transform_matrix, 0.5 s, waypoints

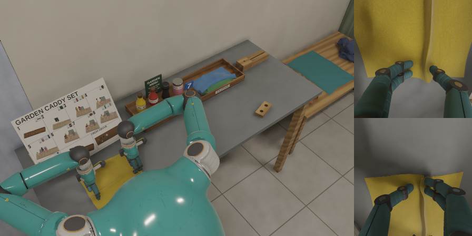R 372 -105 837, -3 1 -100, -100 -2 3, 21, tips 0 -7 144, 12 31 147, -12 31 146. L 366 92 837, -3 0 -100, -100 0 3, 35, tips 0 44 148, 12 -8 146, -12 -8 146. Base. Camera -420 228 2074, 54 -39 -74, -59 -80 0
right matrix: 0.016 -0.999 -0.034 0.372 -1.000 -0.016 0.009 -0.105 -0.009 0.034 -0.999 0.837; gripper: 0.021; thumb: 0.000 -0.007 0.144; index: 0.012 0.031 0.147; middle: -0.012 0.031 0.146
left matrix: -0.003 -1.000 -0.031 0.366 -1.000 0.003 -0.004 0.092 0.004 0.031 -1.000 0.837; gripper: 0.035; thumb: 0.000 0.044 0.148; index: 0.012 -0.008 0.146; middle: -0.012 -0.008 0.146
base: 0.000 0.000 0.000

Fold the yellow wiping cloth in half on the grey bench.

right matrix: 0.016 -0.999 -0.034 0.373 -1.000 -0.016 0.005 -0.106 -0.006 0.034 -0.999 0.834; gripper: 0.022; thumb: 0.000 -0.009 0.145; index: 0.012 0.030 0.147; middle: -0.012 0.030 0.146
left matrix: 0.000 -1.000 -0.011 0.370 -1.000 0.000 -0.004 0.093 0.004 0.011 -1.000 0.833; gripper: 0.015; thumb: 0.000 0.024 0.146
